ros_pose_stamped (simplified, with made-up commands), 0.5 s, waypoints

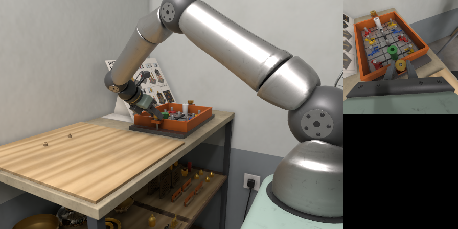R 587 -321 74, -27 -72 -64, -94 35 0, 28. Base. Camera 52 559 328, 46 -86 -24, -88 -47 1
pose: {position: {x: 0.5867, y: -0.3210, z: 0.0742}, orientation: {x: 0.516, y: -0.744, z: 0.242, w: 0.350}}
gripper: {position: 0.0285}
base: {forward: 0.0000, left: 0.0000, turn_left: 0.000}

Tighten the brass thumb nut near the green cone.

pose: {position: {x: 0.5884, y: -0.3205, z: 0.0739}, orientation: {x: 0.339, y: -0.840, z: 0.158, w: 0.392}}
gripper: {position: 0.0003}
base: {forward: 0.0000, left: -0.0001, turn_left: 0.000}
